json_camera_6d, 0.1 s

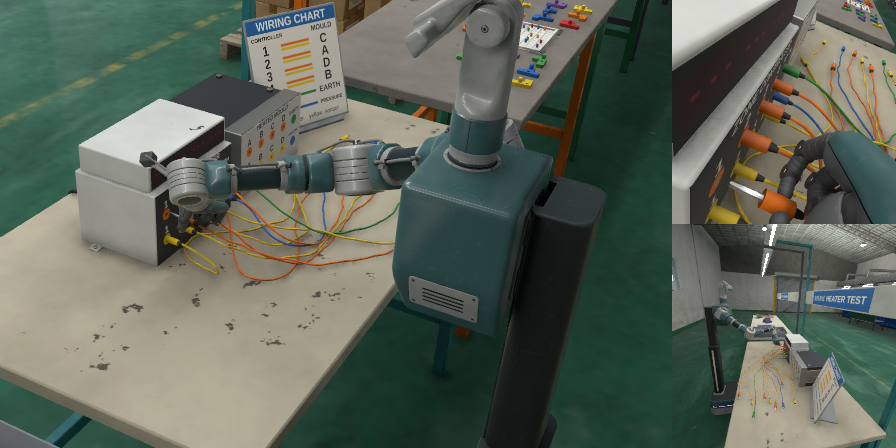R -294 5 1844, -32 70 64, 48 -46 75, 3, tips 20 34 106, 22 58 108, 7 45 62, -10 43 56, -22 41 51. Base. Camera 1948, 7 -85 -53
{"arm": {"position": [-0.294, 0.005, 1.844], "rotation": [-0.814, -0.549, 0.191, 0.482, -0.455, 0.748], "gripper": 0.003, "thumb": [0.020, 0.034, 0.106], "index": [0.022, 0.058, 0.108], "middle": [0.007, 0.045, 0.062], "ring": [-0.010, 0.043, 0.056], "little": [-0.022, 0.041, 0.051]}, "base": [0.000, 0.000, 0.000]}

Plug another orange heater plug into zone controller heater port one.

{"arm": {"position": [-0.296, 0.006, 1.845], "rotation": [-0.823, -0.510, 0.250, 0.504, -0.451, 0.737], "gripper": 0.000, "thumb": [0.022, 0.047, 0.099], "index": [0.021, 0.044, 0.099], "middle": [0.007, 0.045, 0.062], "ring": [-0.010, 0.043, 0.055], "little": [-0.021, 0.041, 0.052]}, "base": [0.000, 0.000, 0.000]}
